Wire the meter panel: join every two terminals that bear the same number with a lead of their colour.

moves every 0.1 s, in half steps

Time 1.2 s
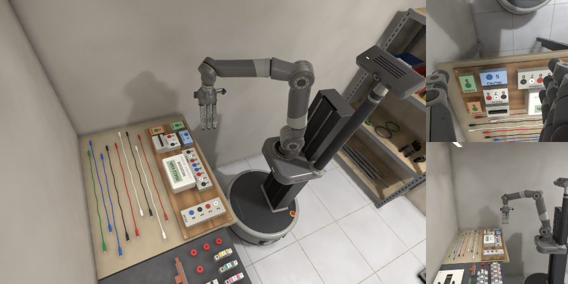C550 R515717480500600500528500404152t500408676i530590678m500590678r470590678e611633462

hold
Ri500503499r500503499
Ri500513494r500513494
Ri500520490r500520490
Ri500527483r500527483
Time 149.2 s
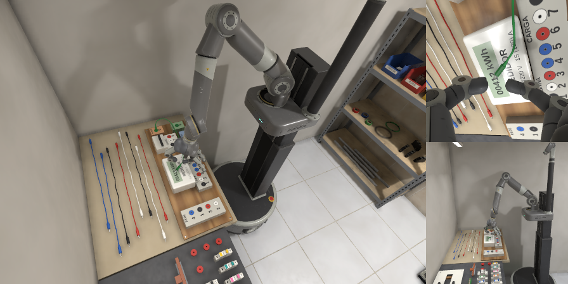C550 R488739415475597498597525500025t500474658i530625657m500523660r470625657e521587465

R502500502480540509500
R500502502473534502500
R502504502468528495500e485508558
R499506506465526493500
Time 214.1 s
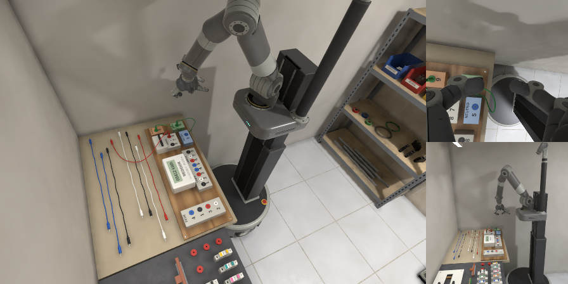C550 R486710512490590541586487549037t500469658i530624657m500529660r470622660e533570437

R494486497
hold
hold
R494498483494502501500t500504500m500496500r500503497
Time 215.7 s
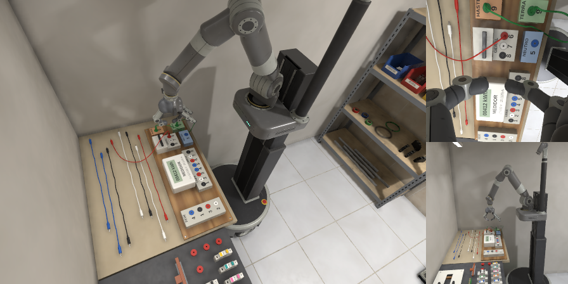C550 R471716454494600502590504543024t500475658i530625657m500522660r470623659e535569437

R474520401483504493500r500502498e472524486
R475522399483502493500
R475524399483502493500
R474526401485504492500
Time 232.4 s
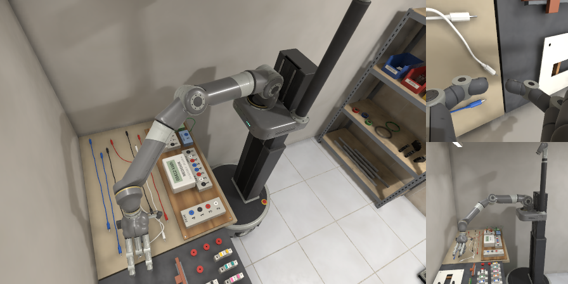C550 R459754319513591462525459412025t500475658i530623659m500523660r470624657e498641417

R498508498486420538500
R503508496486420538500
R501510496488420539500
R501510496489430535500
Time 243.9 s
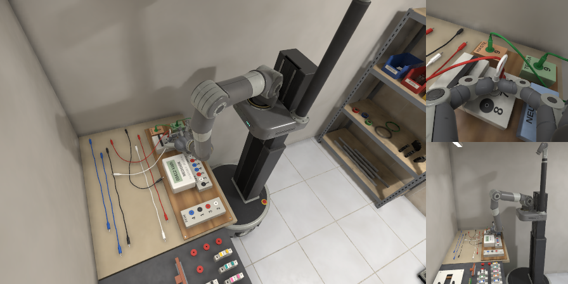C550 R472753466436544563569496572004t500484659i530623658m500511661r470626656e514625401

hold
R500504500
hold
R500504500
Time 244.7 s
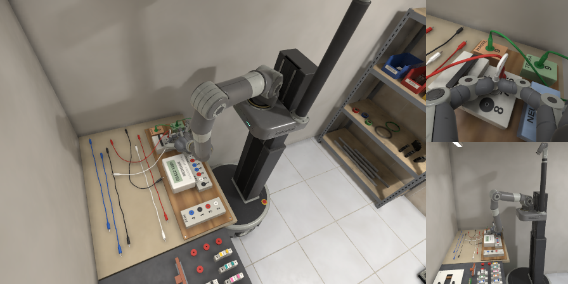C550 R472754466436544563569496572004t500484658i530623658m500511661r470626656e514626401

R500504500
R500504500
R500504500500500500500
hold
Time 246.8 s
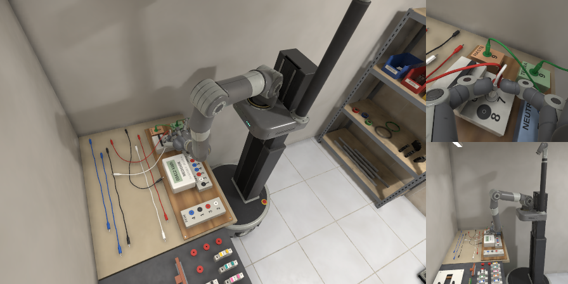C550 R471751467439542567570488571008t500482658i530625657m500514660r470625657e514625402

Rt500504500m500495500
Rt500504500m500495500
Rt500499500m500498500
Rt500503498i500498501m500494497r500498501
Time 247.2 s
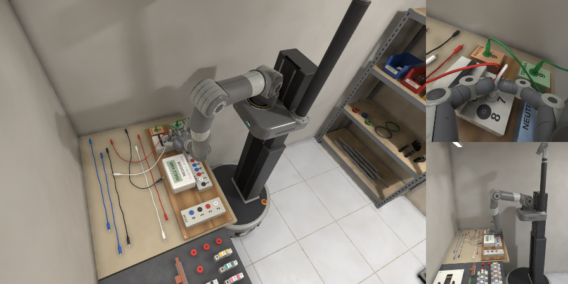C550 R471751467439542567570488571004t500484658i530625657m500511661r470625657e514625402

Rt500506496i500495505m500490494r500495505
Rt500508495i500493506m500487492r500493506
Ri500492506r500492506
Rt500508496i500492506r500492506
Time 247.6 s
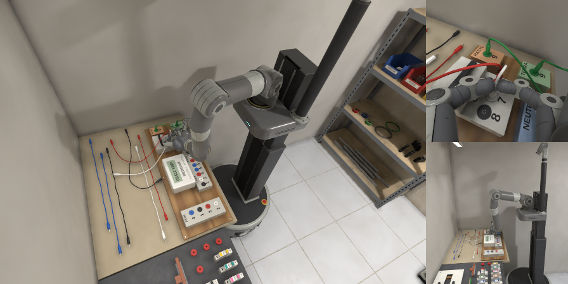C550 R470751467439542567570489571001t500485658i530616664m500509659r470616664e514625402

Ri500492506r500492506
Ri500492505r500492505
R500504500i500492505r500492505
R500510500i500492505r500492505
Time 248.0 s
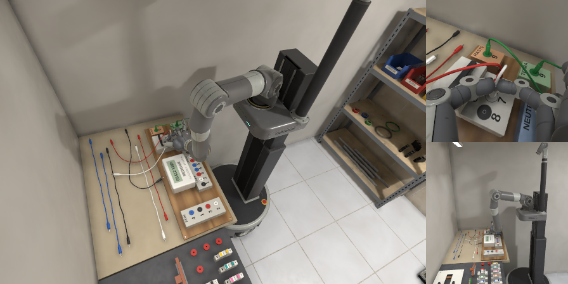C550 R470751467439542567570489571001t500485657i530607670m500509659r470607670e514625402

R502516500i500492505r500492505
R502518500i500492504r500492504
R502522500
R502522500
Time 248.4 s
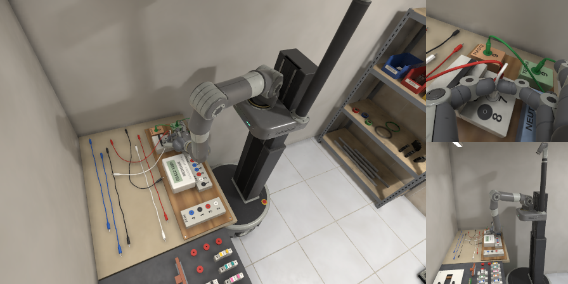C550 R470753467439541567570490570000t500485657i530598675m500509659r470598675e513627401

R504524499i500496501r500496501
hold
hold
R502508498i500501500r500501500
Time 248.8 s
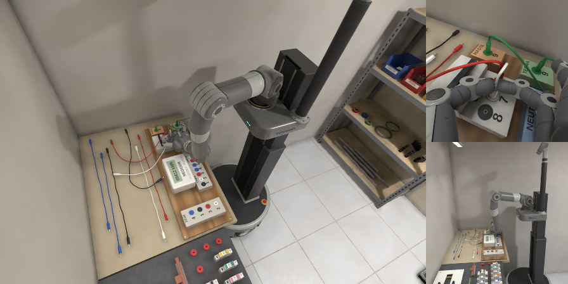C550 R470753467439542567570490570000t500485657i530594676m500509659r470594676e513627402

R502496500t500503498i500508496m500494497r500508497
R502496500t500496500i500520489m500505499r500519489
R504496499t500490502i500523486m500513501r500522487
R514490486t500490502i500520487m500514501r500519487
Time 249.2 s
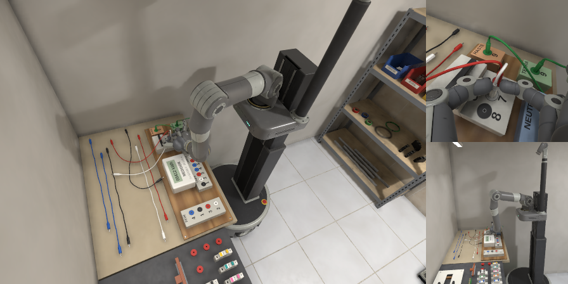C550 R470752467439542567570489571009t500481658i530612667m500514659r470612667e514626402

R529484470t500493500i500512491m500510501r500513490
R539476453497504495500i500506495m500504500
R540470447489512490500e509430522
R525472455477524480500
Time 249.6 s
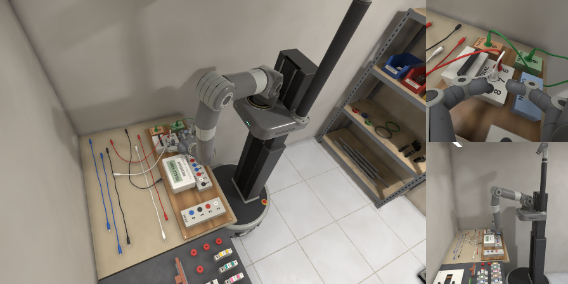C550 R479747456446549568573489567025t500475657i530624658m500523660r470624658e518616402

R509476467466536469500i500501499
R496478471461540466500
R488478474458540467500
R483480475458540469500
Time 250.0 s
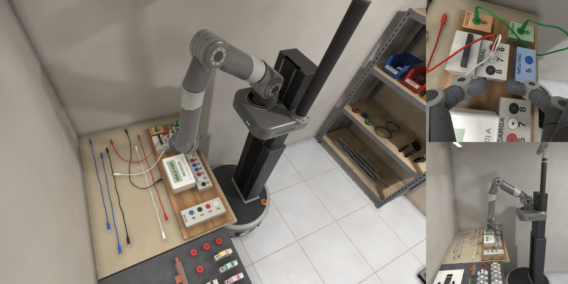C550 R480742450480577560587486546026t500474657i530625657m500523660r470624657e511595426

R474480474457540473500t500501500
R464480470457544475500
R456480467454546481500
R445482461453548493500
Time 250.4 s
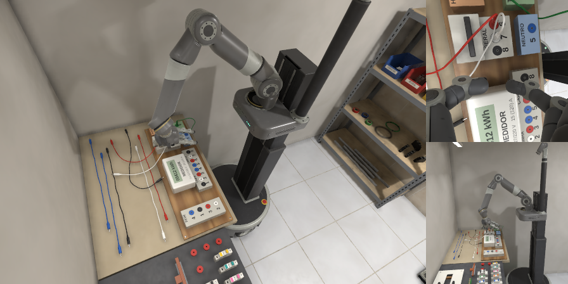C550 R472738442509594534596483521025t500475657i530625657m500523660r470624657e504590452

R439482461455546505500
R445488465459538516500
R456494473466530521500
R470504481475520517500
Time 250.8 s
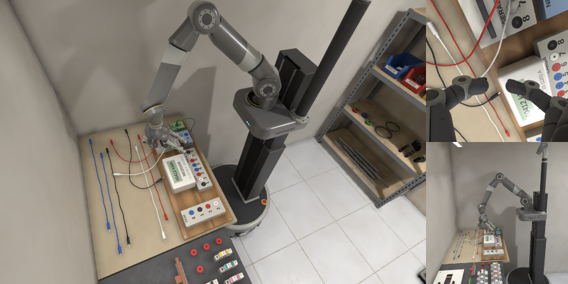C550 R462737434504600505600497497025t500475657i530625657m500523660r470624657e504588467

R479508489484510512500
R488506496491504507500
hold
hold
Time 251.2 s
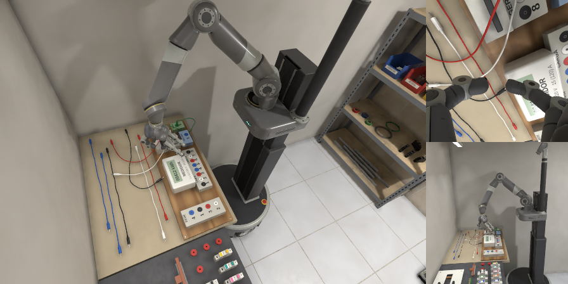C550 R460738433500600500600500494025t500475657i530625657m500523660r470624657e504588470

R501488492499502510500
R503478482497502520500
R506476475492502523500
R506482471490502525500
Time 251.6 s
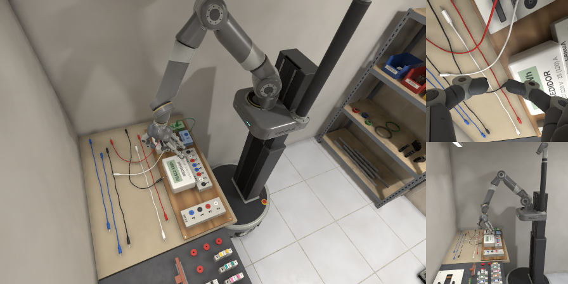C550 R460734428485599496599514492025t500475657i530625657m500523660r470624657e509582465

R504488470488500525500
R505490466487500522500
R507490467487500518500
R507492469486498514500
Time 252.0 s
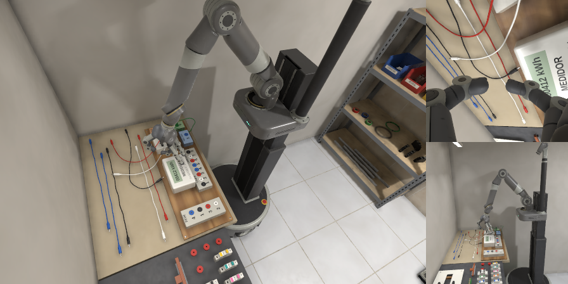C550 R461731421470594486595529490025t500475657i530625657m500523660r470624657e518576449

R504492470486496514500
R504494470486498514500
R504492460484498514500
R505490440473492516500e504510472
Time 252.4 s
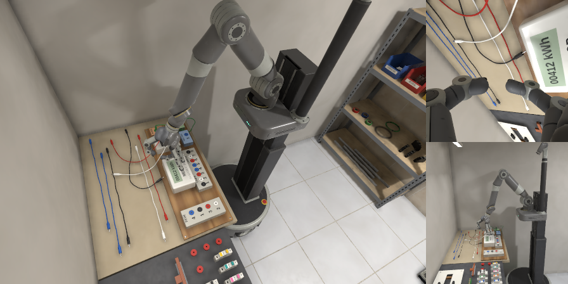C550 R462729412461588473592537488025t500475657i530625657m500523660r470624657e524576436

R503490424463486515500e482516495
R505490416460482508500
R505492410462478500500
R504492408465474491500
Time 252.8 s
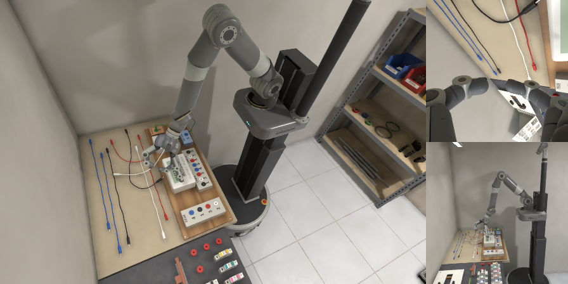C550 R463727392464575444592537490025t500475657i530625657m500523660r470624657e519580437

R504494408470472483500e453532531
R502494409479470479500e467532503
R503494411489470476500e475530490
R502494417498474475500e480528485
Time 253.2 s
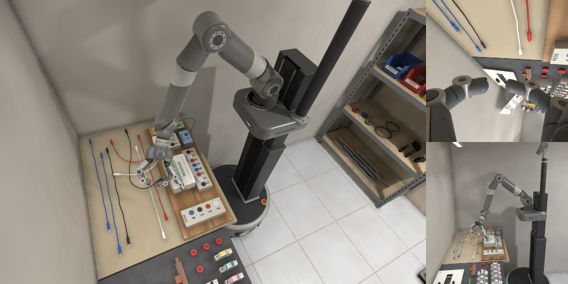C550 R465726371490571430598521507025t500475657i530625657m500523660r470624657e511587438

R499496425504478474500
R499496429512478475500
R501498429517482478500
R500498431521484481500e520536420
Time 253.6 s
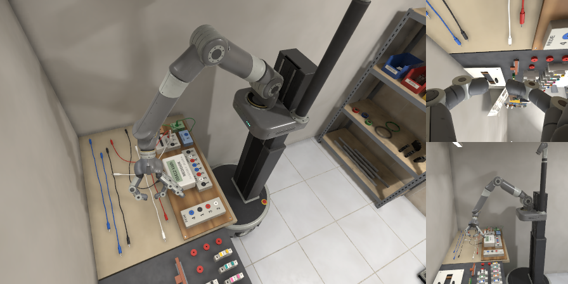C550 R465725358511576436598504521025t500475657i530625657m500523660r470624657e510594429

R502498434527486482500e527544411
R504500436533488485500e524550419
R502504446528494490500
R502508462519498495500
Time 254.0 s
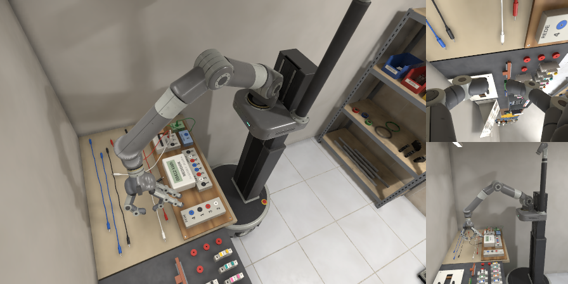C550 R466726343526586457594486530025t500475657i530625657m500523660r470624657e515604412

R501506480510500498500
R501502492
hold
hold
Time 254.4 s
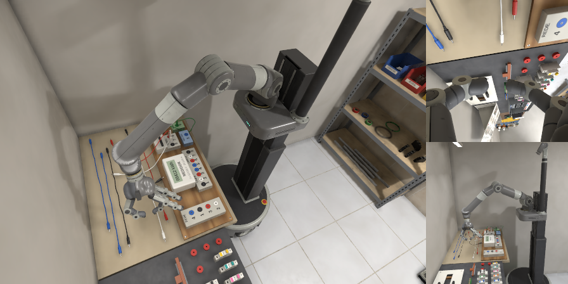C550 R466727341527587460594484529025t500475657i530625657m500523660r470624657e516607409

hold
B505500500
B518500500
R496502499 B531500500
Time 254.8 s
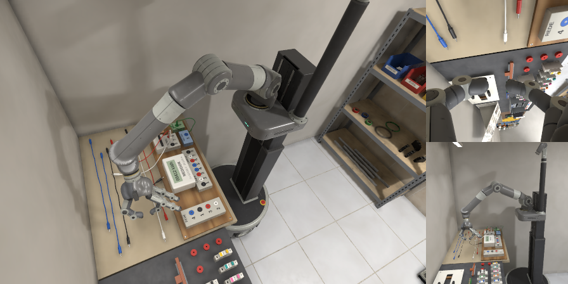C550 R464726340526587459594485529025t500475657i530625657m500523660r470624657e513607408

B535500499
B527500499
hold
hold
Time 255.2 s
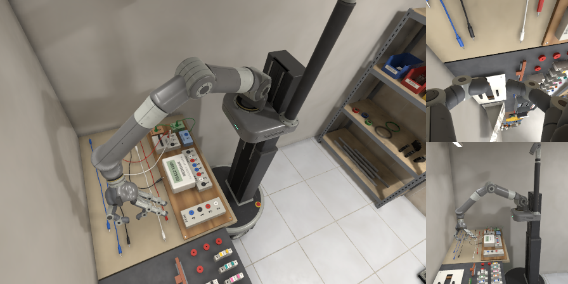C550 R452727336527587459594484529025t500475657i530625657m500523660r470624657e502607403

hold
hold
hold
hold
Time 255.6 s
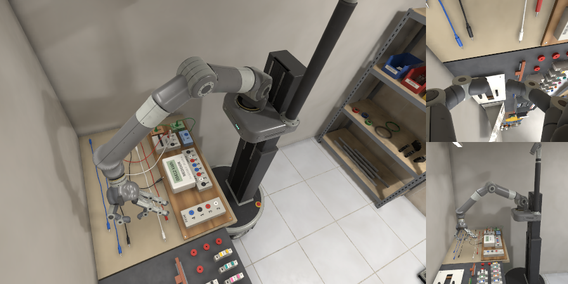C550 R453727336527587459594484529025t500475657i530625657m500523660r470624657e503607404

hold
hold
hold
R483506491
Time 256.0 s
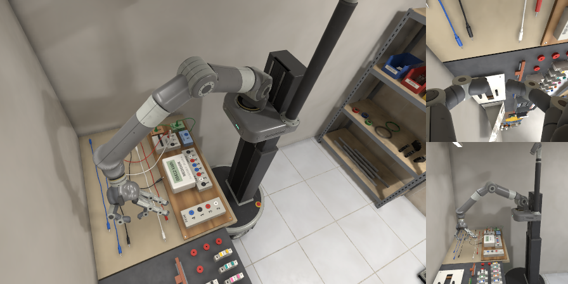C550 R453727335527587459594484529025t500475657i530625657m500523660r470624657e503607404

R466516483
R459540480
R461564480
R470586483
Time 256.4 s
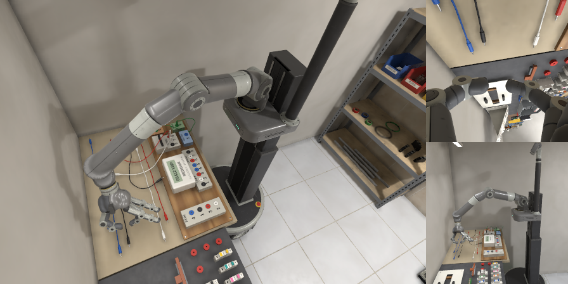C550 R445735332527587460594484529025t500475657i530625657m500523660r470624657e497621402

R479598489
R487592494
R494578497
R498558498
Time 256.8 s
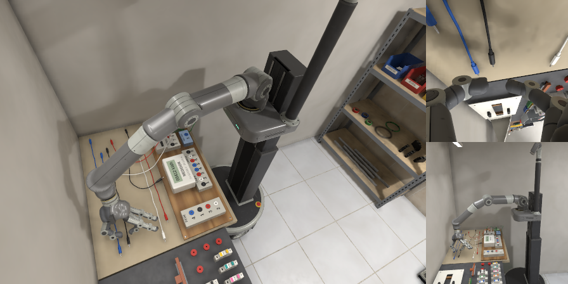C550 R442757330528587460594484529025t500475657i530625657m500523660r470624657e493640401

R500542500
R500520500
R500506500
hold
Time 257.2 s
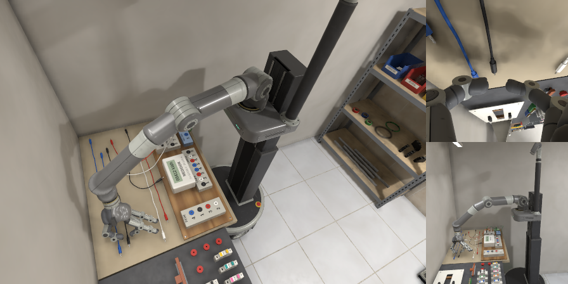C550 R442761330527587459594484529025t500475657i530625657m500523660r470624657e493644401

hold
R500514502
R500528502500502500500
R500534502
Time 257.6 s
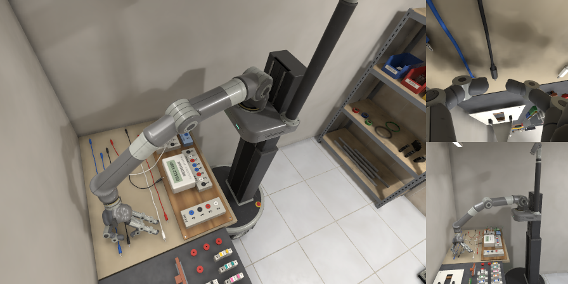C550 R442764330527587459595484528025t500475657i530625657m500523660r470624657e492647401

R498530502
R498524502
R500518500
R500510500
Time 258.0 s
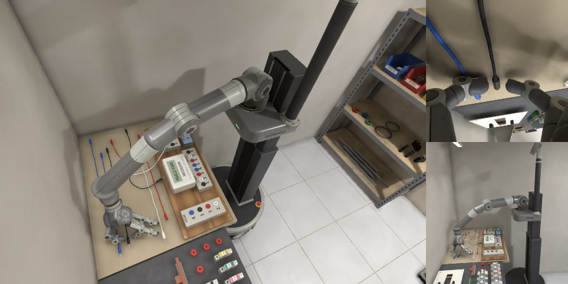C550 R441769330526587459595485528024t500476657i530625657m500523660r470624657e492652401

Rt500499501
hold
hold
Rt500504501m500496500
